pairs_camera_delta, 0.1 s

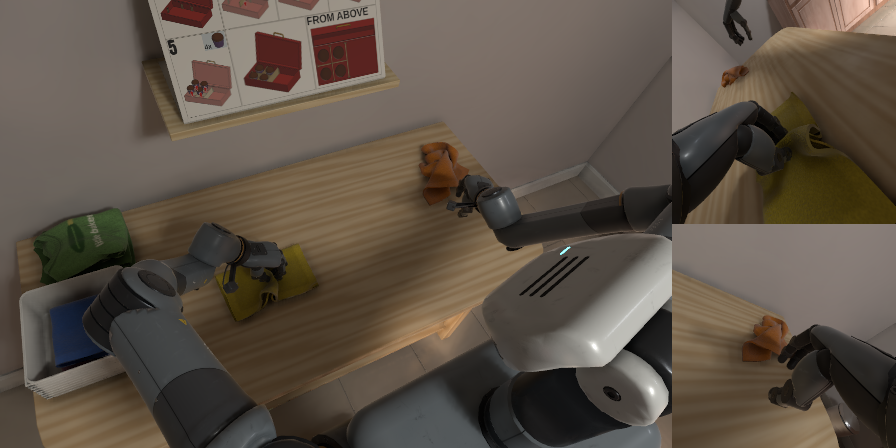R 327 -54 1159, -8 41 91, 17 -89 42, 40, tips 17 18 124, 26 75 125, 6 75 125, -15 75 121. L -163 130 1080, -9 57 81, -90 31 -31, 1, tips 17 -44 120, 25 -61 125, 6 -62 124, -13 -56 121. Base. Camera 1757, 10 -58 -81

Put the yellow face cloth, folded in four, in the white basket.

R: position x=-1 y=+0 z=+1 rotation rx=+0.0 ry=+0.0 rz=+0.0 grip=-1 thumb thumb_x=+0 thumb_y=+0 thumb_z=+0 index index_x=+0 index_y=+0 index_z=+0 middle middle_x=+0 middle_y=+0 middle_z=+0 ring ring_x=+0 ring_y=+0 ring_z=+0 | L: position x=-2 y=+2 z=+2 rotation rx=-0.1 ry=-0.1 rz=+0.1 grip=-1 thumb thumb_x=+4 thumb_y=-26 thumb_z=-14 index index_x=-2 index_y=+21 index_z=-8 middle middle_x=+0 middle_y=+11 middle_z=-4 ring ring_x=+0 ring_y=+1 ring_z=+0 | base forward=+0 left=+0 turn_left=+0.0
